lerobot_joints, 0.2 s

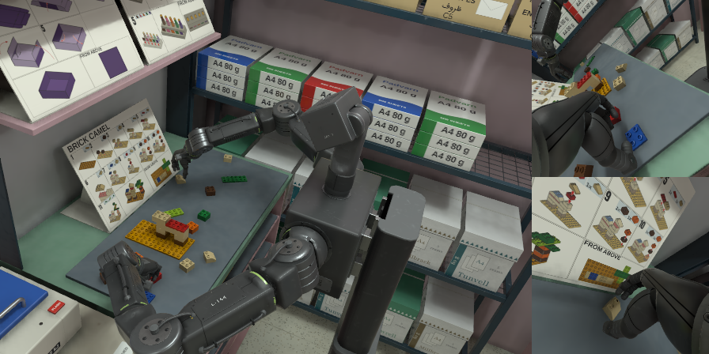R joints 97 44 -116 84 58 -61 85, 636 -290 77, 0 0 -100, 87 -49 -1, 44, tips 13 11 105, 20 68 106, 6 67 105, -8 34 56, -18 33 50. L joints 69 63 -82 107 109 -59 -58, 441 198 56, 0 0 -100, 1 100 0, 26, tips 13 -13 91, 13 -66 91, 5 -36 62, -9 -34 55, -17 -33 50. Torso joints 737. Base. Camera -49 920 1024, 24 -80 -56, -92 -38 14
{"right_j1.pos": 96.7, "right_j2.pos": 43.5, "right_j3.pos": -115.5, "right_j4.pos": 84.4, "right_j5.pos": 57.8, "right_j6.pos": -60.7, "right_j7.pos": 85.2, "right_grip.pos": 54, "right_thumb_x.pos": 12.9, "right_thumb_y.pos": 11.2, "right_thumb_z.pos": 104.6, "right_index_x.pos": 19.6, "right_index_y.pos": 67.6, "right_index_z.pos": 105.6, "right_middle_x.pos": 5.6, "right_middle_y.pos": 67.5, "right_middle_z.pos": 105.3, "right_ring_x.pos": -8.1, "right_ring_y.pos": 33.8, "right_ring_z.pos": 55.6, "right_little_x.pos": -18.2, "right_little_y.pos": 32.7, "right_little_z.pos": 50.1, "left_j1.pos": 68.5, "left_j2.pos": 63.3, "left_j3.pos": -82.1, "left_j4.pos": 106.5, "left_j5.pos": 108.5, "left_j6.pos": -59.0, "left_j7.pos": -58.1, "left_grip.pos": 32, "left_thumb_x.pos": 13.0, "left_thumb_y.pos": -12.7, "left_thumb_z.pos": 90.8, "left_index_x.pos": 13.3, "left_index_y.pos": -66.0, "left_index_z.pos": 91.2, "left_middle_x.pos": 4.9, "left_middle_y.pos": -36.4, "left_middle_z.pos": 62.4, "left_ring_x.pos": -8.5, "left_ring_y.pos": -33.7, "left_ring_z.pos": 55.5, "left_little_x.pos": -17.4, "left_little_y.pos": -32.5, "left_little_z.pos": 50.1, "t1.pos": 737.4, "forward.pos": 0.0, "left.pos": 0.0, "turn_left.pos": 0.0}

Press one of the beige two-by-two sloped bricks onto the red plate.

{"right_j1.pos": 94.3, "right_j2.pos": 39.8, "right_j3.pos": -114.8, "right_j4.pos": 76.4, "right_j5.pos": 58.7, "right_j6.pos": -65.0, "right_j7.pos": 91.1, "right_grip.pos": 54, "right_thumb_x.pos": 13.0, "right_thumb_y.pos": 11.0, "right_thumb_z.pos": 104.6, "right_index_x.pos": 19.6, "right_index_y.pos": 67.7, "right_index_z.pos": 105.7, "right_middle_x.pos": 5.6, "right_middle_y.pos": 67.4, "right_middle_z.pos": 105.4, "right_ring_x.pos": -8.2, "right_ring_y.pos": 33.2, "right_ring_z.pos": 55.5, "right_little_x.pos": -18.0, "right_little_y.pos": 32.7, "right_little_z.pos": 50.2, "left_j1.pos": 68.5, "left_j2.pos": 63.3, "left_j3.pos": -82.1, "left_j4.pos": 106.5, "left_j5.pos": 108.6, "left_j6.pos": -59.0, "left_j7.pos": -58.2, "left_grip.pos": 33, "left_thumb_x.pos": 13.1, "left_thumb_y.pos": -12.8, "left_thumb_z.pos": 90.9, "left_index_x.pos": 13.4, "left_index_y.pos": -65.9, "left_index_z.pos": 91.2, "left_middle_x.pos": 4.9, "left_middle_y.pos": -36.3, "left_middle_z.pos": 61.7, "left_ring_x.pos": -8.6, "left_ring_y.pos": -33.0, "left_ring_z.pos": 55.4, "left_little_x.pos": -17.8, "left_little_y.pos": -32.6, "left_little_z.pos": 50.1, "t1.pos": 737.4, "forward.pos": 0.0, "left.pos": 0.1, "turn_left.pos": 0.0}
